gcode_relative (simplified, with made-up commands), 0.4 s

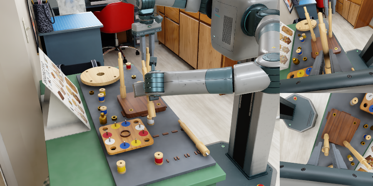R 496 -40 224, 0 0 -100, 98 21 0, 31. L 586 216 188, -17 -82 -55, -98 17 5, 19. Base. Camera 917 1204 749, -25 -84 -48, -95 31 -5

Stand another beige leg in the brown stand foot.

T1 G91 G1 X0.4 Y0.3 Z-0.1 A-0.1 B0.6 C47.9 S30.8
T2 G91 G1 X21.3 Y-60.5 Z5.7 A-16.3 B1.8 C-2.6 S0.0
